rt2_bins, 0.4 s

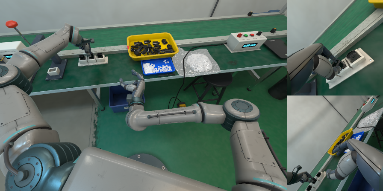R 464 196 149, 53 85 -5, 85 -53 -2, 58, tips 14 11 122, 24 84 123, 6 84 123, -9 32 78, -18 32 71. L 646 539 70, -1 4 -100, -91 -42 0, 0, tips 16 -35 121, 16 -66 123, 7 -33 70, -8 -29 64, -17 -31 56. Camera 117 19 573, 52 15 -84, 28 -96 0

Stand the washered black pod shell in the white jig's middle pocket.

0 128 128 128 128 128 128 96 128 128 128 128 128 128 128 128 128 128 128 128 128 128 128 128 129 120 124 127 128 255 128 128 128 128 128 128 128 128 128 128 128 128 128 128 128
